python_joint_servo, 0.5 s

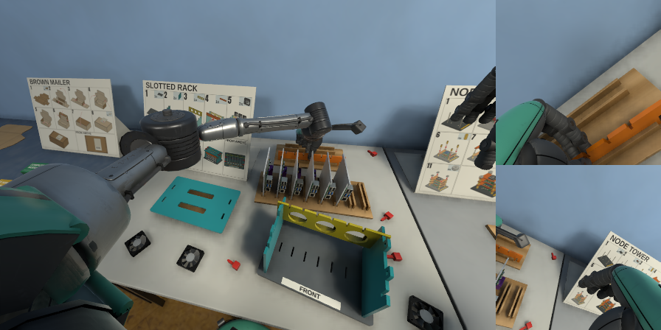R joints 84 41 -46 118 59 -110 58, 480 -130 1113, 0 0 -100, 100 0 0, 96, tips 15 -12 123, 21 106 124, 4 106 125, -13 107 122, -28 104 102. L joints 85 23 -87 70 45 -69 71, 667 106 846, -2 0 -100, -96 -26 2, 0, tips 15 -40 125, 24 -55 126, 6 -55 126, -10 -40 61, -21 -40 55. Torso joints 233. Base. Head 28 37. Camera 137 41 1288, 62 37 -69, 46 -88 -6
right.servo_j([1.472, 0.712, -0.807, 2.066, 1.036, -1.921, 1.004])
right.gripper.move(0.096)
right.move_thumb(0.015, -0.012, 0.123)
right.move_index(0.021, 0.106, 0.124)
right.move_middle(0.004, 0.106, 0.125)
right.move_ring(-0.013, 0.107, 0.122)
right.move_little(-0.028, 0.104, 0.102)
left.servo_j([1.476, 0.410, -1.527, 1.222, 0.793, -1.197, 1.235])
left.gripper.move(0.000)
left.move_thumb(0.015, -0.040, 0.125)
left.move_index(0.024, -0.055, 0.126)
left.move_middle(0.006, -0.055, 0.126)
left.move_ring(-0.010, -0.040, 0.061)
left.move_little(-0.021, -0.040, 0.055)
torso.move(0.233)
base.move(0.000, 0.000, 0.000)
head.move(0.486, 0.642)

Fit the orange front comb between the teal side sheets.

right.servo_j([1.471, 0.713, -0.808, 2.067, 1.036, -1.920, 1.005])
left.servo_j([1.644, 0.457, -1.464, 1.369, 0.908, -1.392, 1.188])
left.move_thumb(0.016, -0.055, 0.119)
left.move_index(0.022, -0.048, 0.123)
left.move_middle(0.006, -0.048, 0.122)
left.move_ring(-0.010, -0.042, 0.057)
left.move_little(-0.021, -0.040, 0.052)
